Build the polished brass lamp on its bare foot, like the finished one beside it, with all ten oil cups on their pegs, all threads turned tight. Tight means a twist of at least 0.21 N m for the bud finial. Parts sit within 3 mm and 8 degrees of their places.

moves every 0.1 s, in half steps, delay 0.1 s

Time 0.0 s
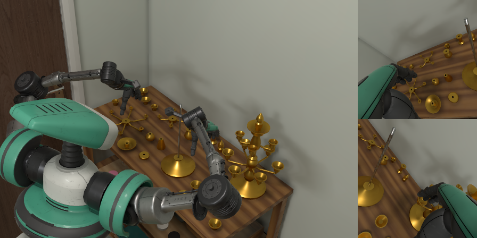C537 R529764564500600499547501588096t515488623i521606624m504606625r487607622l472604602e534719458 L461753606500600500453499412096t515512623i521394624m504394625r487393622l472396602e370732601

hold
B503503497
B510511490
B519522480
B528531472
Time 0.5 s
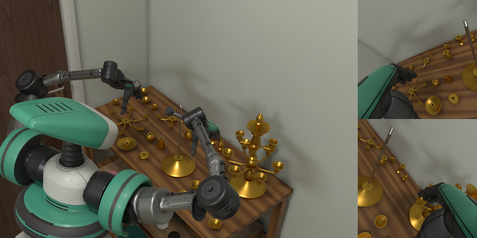C537 R529764564500600500549500587096t515488623i521606624m504606625r487607622l472604602e533719459 L462753607500600500452500412096t515512623i521394624m504394625r487393622l472396602e370732604

B533536468
B534537468
B530533471
B523525477
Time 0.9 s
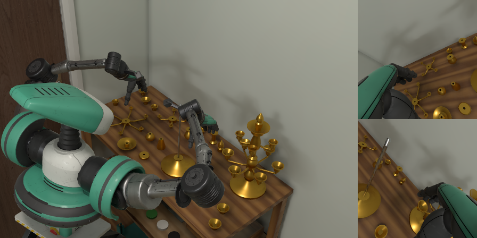C537 R528764575500600499556501583096t515488623i521606624m504606625r487607622l472604602e524719467 L465754624500600499444499417096t515512623i521394624m504394625r487393622l472396602e373732625

B513514486
hold
hold
R501498492
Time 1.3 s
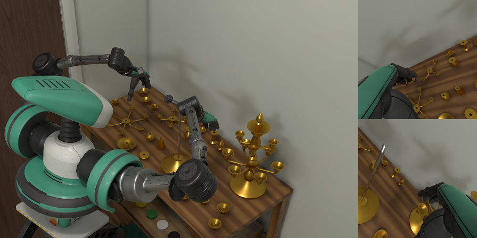C537 R528764577500600499559501581096t515488623i521606624m504606625r487607622l472604602e519719471 L467754629500600499441499419096t515512623i521394624m504394625r487393622l472396602e376732636

hold
hold
hold
hold
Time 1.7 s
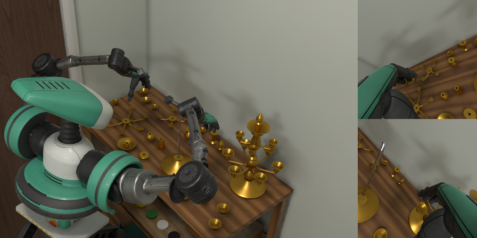C537 R528764577500600499559501581096t515488623i521606624m504606625r487607622l472604602e519719471 L467754628500600500441499419096t515512623i521394624m504394625r487393622l472396602e376732636

hold
hold
Ri499500500m500495500r500499500
Ri497500500m500471496r500482501l500495503
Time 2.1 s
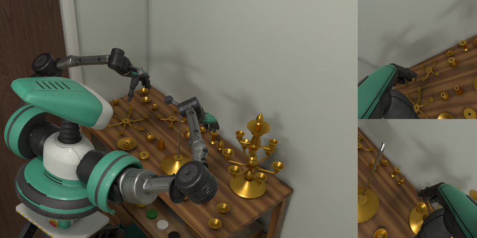C537 R528764576500600499559501581096t515488623i521606624m504606625r487607622l472604602e519719471 L467753628500600500441499419096t515512623i521394624m504394625r487393622l472396602e376732636

Ri495500500m501447477r501452490l503467506
Rm502449460r502439461l507440489
Ri497500500m502471457r502459450l507445459
Rm501491473r501485463l502473455
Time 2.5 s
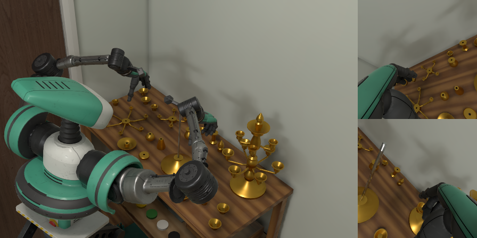C537 R528764577500600499559501581073t515488623i516604624m505548593r489546596l477552600e519719471 L467753628500600500441499419096t515512623i521394624m504394625r487393622l472396602e376732636

Rm500499490r501498482l501496474
Rm500499497l500501491
Rr500500496l500500496
Rr500500498l500501497 Li499500500m500505500r500501500
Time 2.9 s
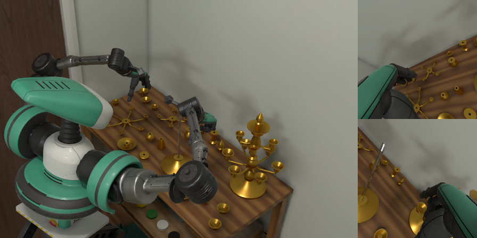C537 R528764577500600499559501581072t515488623i515605624m506544575r490540568l478539562e519719471 L467753628500600500441499419096t515512623i521394624m504394625r487393622l472396602e376732636

Li497500500m500529496r500518501l500505503
Li496500500m501553477r501548490l503533507
Li496500500m502551460r502561461l507560489
Li497500500m502529457r502542450l507556459
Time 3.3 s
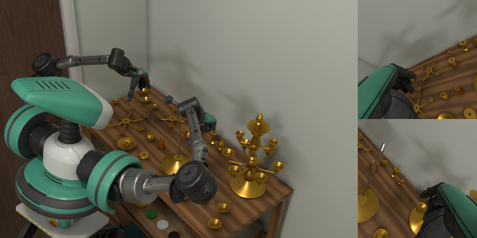C537 R528764577500600499559501581071t515488623i515605624m506543575r490540566l478539560e519719471 L467753628500600500441499419080t515512623i518395624m505439611r488432617l474419610e376732636

Lm501509473r501515460l502527455
Lm500501490r501502482l500504474
Lm500500497l501499492
Rt500502501i500497501 L502502500t500498501i500502501r500500497l501499495
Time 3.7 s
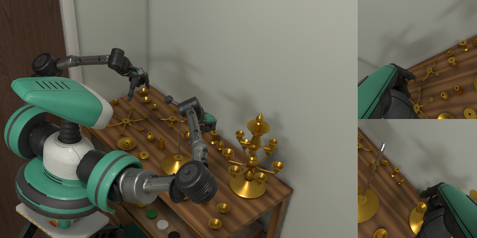C537 R528764577500600499559501581071t515488623i515605624m506543575r490540566l478539560e519719471 L467753628500600500441499419071t515512623i515396624m506456576r490460568l478462564e376732636

R491500493t500503501i500494502 L513514507498500498500t500497501i500503501
R481500484t500509502i500487503m500500498r500501498l501500499 L529530514494500494500t500489503i500511503m500501497r500500498l500500497
R470500474t500504501i500494501m500501500r500501500l501500500 L548552526491500487500t500496501i500503501m500501500r501500500l500500499
R466498469t500507500i500493499 L562566533489500483500t500493500i500506500r500500501
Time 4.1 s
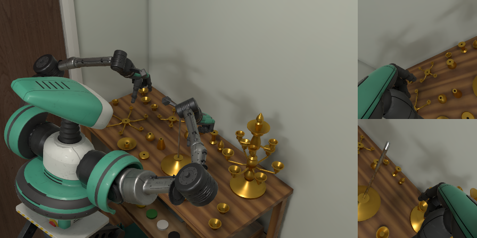C537 R526764575500600499559501581060t515494625i515595627m506543574r490540565l479539559e519720470 L471758630502600497441499419061t515506625i515403626m506456573r490460565l479461559e377734636

R468500473t500510500i500493499m500500501r500500501 L571576538489498483500t500492499i500506499m500500501l500500501
R478500480t500510499i500491499 L573578538489498481500t500491499i500508499
R487500489t500510500i500490500 L575580540489498481500t500490499i500509499e524546504
Rt500510500i500495500 L575580540487500481500t500488500i500511500e524546502
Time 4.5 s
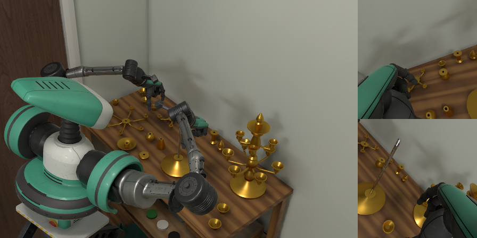C537 R520764569500600500559500581045t515505624i515586625m506544575r490541566l479539560e519725466 L486773637514598489442499419047t515496624i515411626m506457574r490460566l478461560e382744638

Rt500504500i500496500 L575580540487500481500t500491500i500507500r500500499l501500499e530548498
Rt500503500 L575582538489500481500t501477497i501521497m500500497r500500497l501500498e537552495
Rt500504500i500494500m500500499 L575580538490498479500t500499500i500502500m500499500r500499500l501500500e535550493
Rt500516498i501483498m500500497r500500497l500500498 L573580538490498479500t499503500m500500501r500500501l500500501
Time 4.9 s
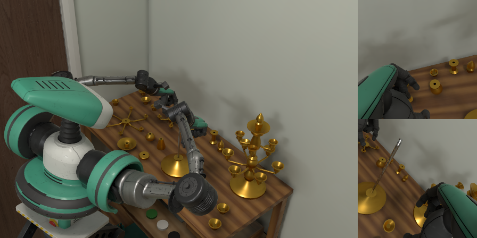C537 R520764569500600499559501581035t515512625i515580625m506543575r490541566l479539560e519725465 L502790644526595480442499419019t516477623i516429624m506457573r490460565l479461559e389753638

Rt500501500i500501500m501500500r500499500l500499500 L571578540489498481500t499508501i499492501
Rm500500501r500500501 L569574538489498481500
Rl500500501 L556560529491498485500
L541542519495498488500
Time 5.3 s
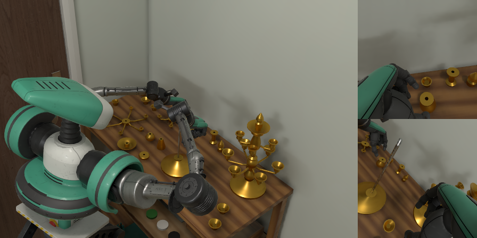C537 R520764569500600499559501581031t515515625i515579625m506543574r490540566l479539559e519725465 L517805652537589473442499418030t515484624i515422625m506457574r490460566l479461560e398763635

L521520512
L508508505
L500500502500500498500
hold
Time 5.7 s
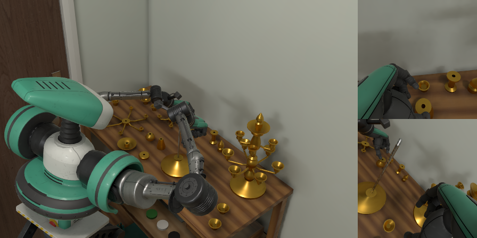C537 R520764569500600499559501581033t515514625i515580625m506543574r490540566l479539560e519725465 L521809653541587472443500418030t515485624i515422625m506457574r490460566l479461560e403767632

L500498500
L500500500
L502514498
L502534496
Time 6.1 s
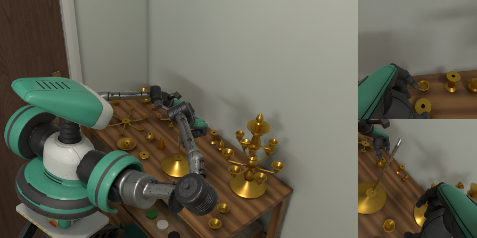C537 R520764569500600499559501581033t515514625i515580625m506543574r490540566l479539560e519725465 L521810653541587472443501418030t515485624i515422625m506457574r490460566l479461560e402768632

L504548494
L502552496t500497500i500502500e509516493
L502542498t500494500i500505500
L500528500500500500500i500505500
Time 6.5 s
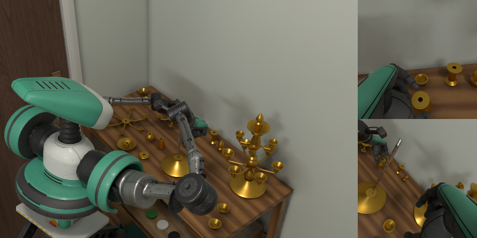C537 R520764569500600499559501581033t515514625i515580625m506543574r490540566l479539560e519725465 L522819653541587472442500418028t515483624i515423625m506457574r490460566l479461560e404771631

L500516500t500496500i500505500
Lt500496500i500505500
Lt500500501i500505500
Lt500501500i500505500
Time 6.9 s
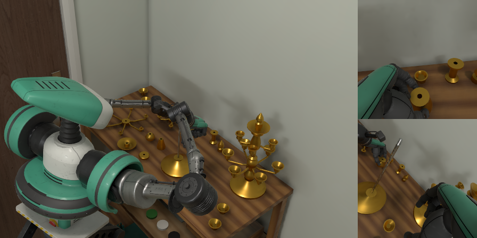C537 R520764569500600499559501581033t515514625i515580625m506543574r490540566l479539560e519725465 L522822653541587471442500418021t515479624i515429626m506457574r490460566l479461560e404772630

Li500505500
Li500506500
Lt500496499i500503499
Lt501491499i501507498m500500498r500499498l500500498
L498500498m500500497r500500497
Li501507498m500500497r500500497l501500497
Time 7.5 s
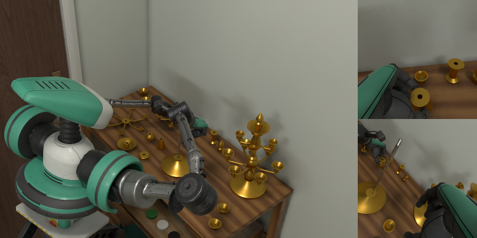C537 R520764569500600499559501581033t515514625i515580625m506543574r490540566l479539560e519725465 L522822653541587471442500418018t515479624i515434625m506457574r490460566l479461559e404772630

Lt500493499m500500497r500500497
Lm500500497r500500497l501499498
Lm500500497r500499498l500499498
Lr500499498
hold
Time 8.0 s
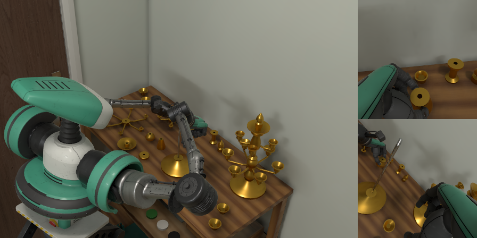C537 R520764569500600499559501581033t515514625i515580625m506543574r490540566l479539560e519725465 L522822653541587471442500418016t515477624i516434625m506457568r490459560l479460555e404772630

hold
Lm500500501r500500501
L500498498l500500501
L498482494
L497458488
L496430480i500507498
L496404474500502500500t502494499i501508499
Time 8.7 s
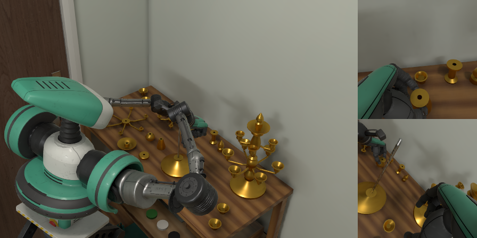C537 R520764570500600499559501581033t515514625i515580625m506543574r490540566l479539560e519725465 L521819652541587471443500418013t514474624i516435625m506457569r490459561l478460556e403771631

L496390470t502493498i501509498e491452513
L497390466t502491498i501510498m500499499r500500499l500500499e495452510
L497392464t502489498i501512497e498454506
L497394464500502500500t503488498m500500498r500499498e498450504
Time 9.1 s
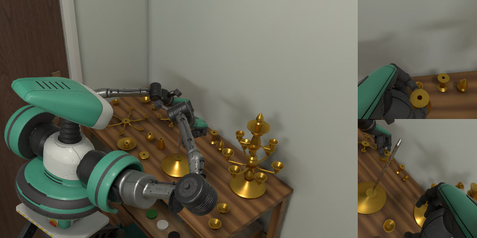C537 R520764569500600499559501581033t515514625i515580625m506543574r490540566l479539560e519725465 L521799646541587471442500418013t514474624i515436625m506456568r490459561l478460555e401763633

L495394461t503487497i502513496l501499499
L493396461t503486496i503514495m500500499l501499498
L493394459t502485496i502515495m500499499r499500499
L491396457t502483496i502516495m500499498r499500498l500500499
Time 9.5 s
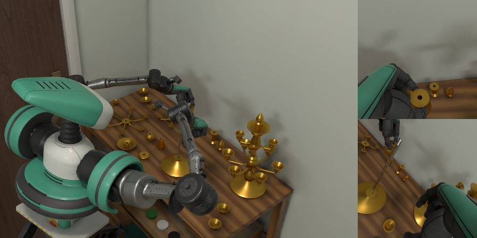C537 R520764569500600499559501581033t515514625i515580625m506543574r490540566l479539560e519725465 L520778638540587471442500419012t515474624i515437625m506456567r490458559l479459554e402754634

L490398455e505450492
L488400453t503481495i503518494r500499498l500500499e505448490
L484402451t503481494i503519493m500500499e505448488
L480406444498500500500e503454488
